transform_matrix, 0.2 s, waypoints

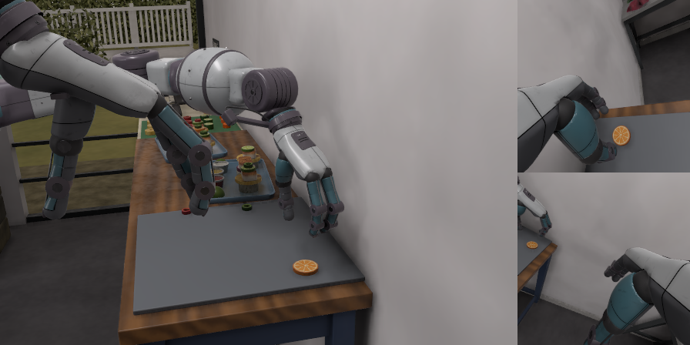R 582 -329 312, 1 0 -100, 100 0 1, 119, tips 21 -14 152, 30 130 154, 6 130 155. L 824 24 112, -1 0 -100, -56 83 1, 59, tips 21 -19 153, 34 -98 154, 9 -98 154. Camera 679 -805 496, 7 94 -33, 100 -9 -3
right matrix: -0.002 1.000 0.013 0.582 1.000 0.002 0.002 -0.329 0.002 0.013 -1.000 0.312; gripper: 0.119; thumb: 0.021 -0.014 0.152; index: 0.030 0.130 0.154; middle: 0.006 0.130 0.155
left matrix: -0.831 -0.557 -0.010 0.824 -0.557 0.831 0.000 0.024 0.008 0.005 -1.000 0.112; gripper: 0.059; thumb: 0.021 -0.019 0.153; index: 0.034 -0.098 0.154; middle: 0.009 -0.098 0.154

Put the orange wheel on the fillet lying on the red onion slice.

right matrix: 0.000 1.000 0.000 0.582 1.000 0.000 0.000 -0.329 0.000 0.000 -1.000 0.312
left matrix: -0.824 -0.567 -0.006 0.826 -0.567 0.824 -0.002 0.015 0.006 0.002 -1.000 0.074; thumb: 0.022 -0.019 0.153; index: 0.034 -0.097 0.154; middle: 0.009 -0.097 0.154
